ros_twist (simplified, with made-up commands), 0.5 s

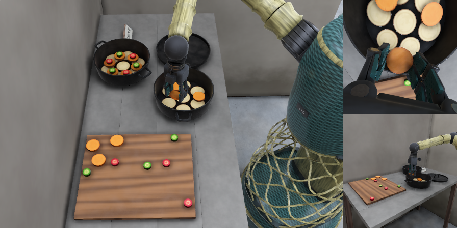R 569 -308 928, 0 0 -100, -56 83 0, 51. Base. Camera 993 575 1993, -26 -57 -78, -91 42 0

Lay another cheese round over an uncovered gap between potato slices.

twist: {linear: {x: -0.004, y: -0.012, z: -0.015}, angular: {x: 0.00, y: 0.00, z: 0.00}}
gripper: {position: 0.050}
cmd_vel: {linear: {x: 0.000, y: 0.000}, angular: {z: 0.000}}
